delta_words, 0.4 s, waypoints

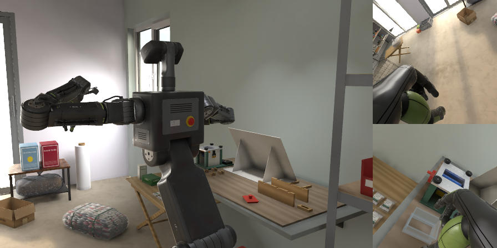R -11 430 1935, -14 98 17, 81 1 59, 54, tips 15 2 125, 18 94 126, 5 47 96, -10 40 66, -22 40 59. L -530 218 1405, -1 100 0, 87 1 -49, 9, tips 15 -29 124, 15 -64 125, 7 -44 74, -10 -40 66, -22 -39 60. Base. Camera 571, 0 14 99, 100 0 0

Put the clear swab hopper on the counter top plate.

R right 0 open 42t500486498i506512498m501559530r500500499l500500500 L right 0 close 1t500500500i500500500m500500500r500500500l500499499 B500500500
